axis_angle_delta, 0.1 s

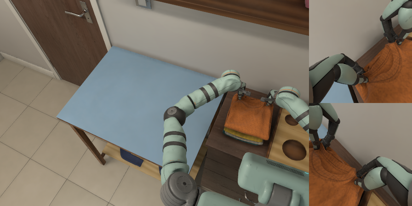R 683 6 86, -10 13 -99, 99 7 -9, 0, tips 11 37 103, 18 44 105, 1 43 105. L 681 131 85, -17 -19 -97, -98 14 14, 0, tips 13 -34 106, 18 -47 106, 5 -46 106. Base. Camera -82 149 1125, 47 29 -83, 40 -91 -10

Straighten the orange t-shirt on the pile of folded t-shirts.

right position: -0.4 0.0 -0.1; thumb: 0.6 3.1 -1.9; index: -0.3 -2.1 -1.2; middle: 0.4 -1.1 -0.6
left position: -0.4 0.1 0.0; gripper: 0.0; thumb: 0.5 -4.0 -2.4; index: -0.3 2.6 -1.5; middle: -0.1 1.5 -0.8
base: 0.0 0.0 0.0
